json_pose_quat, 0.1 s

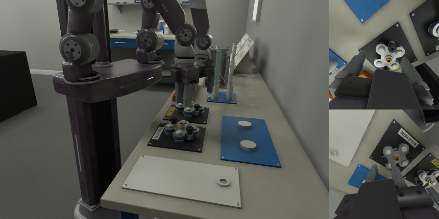R 374 -22 167, 0 0 -100, -93 38 0, 35. L 300 258 118, 0 0 -100, -39 -92 0, 94. Base. Camera 773 -695 447, -54 76 -37, 81 58 1
{"right": {"position": [0.374, -0.022, 0.167], "rotation": [0.002, 0.558, -0.830, 0.001], "gripper": 0.035}, "left": {"position": [0.300, 0.258, 0.118], "rotation": [0.002, 0.980, -0.198, -0.001], "gripper": 0.094}, "base": [0.000, 0.000, 0.000]}

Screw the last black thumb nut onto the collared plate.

{"done": true}
